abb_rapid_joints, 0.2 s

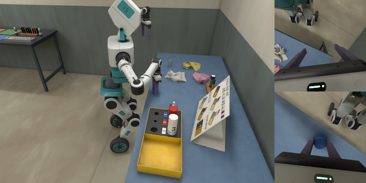R joints 55 78 -50 139 -90 99 51, 292 -300 19, 0 0 -100, -12 99 0, 51. L joints 158 67 -120 111 -54 113 -117, 314 343 258, 0 0 -100, -31 95 0, 128. Torso joints 280. Base. Camera 13 -1537 888, 9 82 -57, 99 -12 -1
T_ROB_R: MoveAbsJ [55.1,78.4,-49.5,139.2,-89.5,99.0,51.3], vmax, fine, tool0;
T_ROB_R: g_MoveTo 50.6;
T_ROB_L: MoveAbsJ [158.4,67.5,-119.7,110.9,-54.5,113.4,-117.5], vmax, fine, tool0;
T_ROB_L: g_MoveTo 128.0;
Set_torso [279.9];
Set_base [0.0,0.0,0.0];

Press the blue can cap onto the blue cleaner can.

T_ROB_R: MoveAbsJ [55.8,78.4,-49.0,139.0,-88.6,99.8,51.3], vmax, fine, tool0;
T_ROB_R: g_MoveTo 49.0;
Set_base [0.1,0.0,0.0];
